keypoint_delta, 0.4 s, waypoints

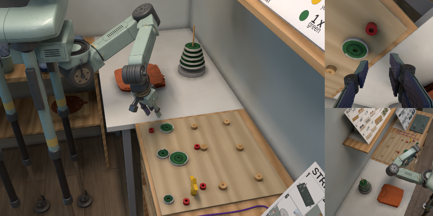R -36 842 1098, 25 91 33, -79 0 61, 36. Base. Camera 1728, 0 60 80, 100 0 0

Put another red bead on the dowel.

R491525465499500499499500499 B500500500
